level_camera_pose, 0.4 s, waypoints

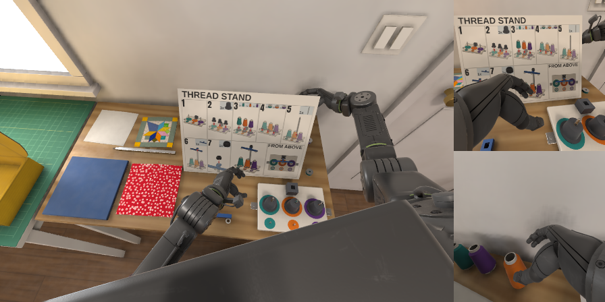R 284 582 553, -76 64 6, 7 0 100, 60, tips 13 3 104, 20 75 105, 6 76 105, -9 34 56, -18 32 50. L 45 583 228, 63 77 9, 14 0 -99, 48, tips 13 -9 105, 20 -70 106, 5 -70 105, -8 -34 56, -18 -33 50. Base. Head -15 59. Camera 704, 0 86 51, 100 0 0
R571645388424564506507500600060t500500500i500500500m500500500r500500500l500500500 L511646307563577509514500401048t500500500i500500500m500500500r500500500l500500500 B500500500 E500500

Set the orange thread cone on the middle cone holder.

R564652388424564506508500600060r500500499 L511646307563577509514500401049t500501500i500499500l500500499
